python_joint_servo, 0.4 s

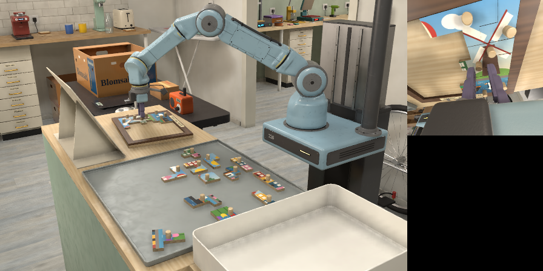R joints 33 54 -10 74 -7 62 -53, 559 -385 907, 0 0 -100, -13 -99 0, 21. Torso joints 541. Base. Camera 1134 1109 1417, -46 -81 -36, -86 50 -2
arm.servo_j([0.568, 0.936, -0.166, 1.287, -0.129, 1.091, -0.933])
arm.gripper.move(0.021)
torso.move(0.541)
base.move(0.000, 0.000, 0.000)

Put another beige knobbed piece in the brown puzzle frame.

arm.servo_j([0.449, 0.817, -0.202, 1.430, -0.111, 1.068, -0.804])
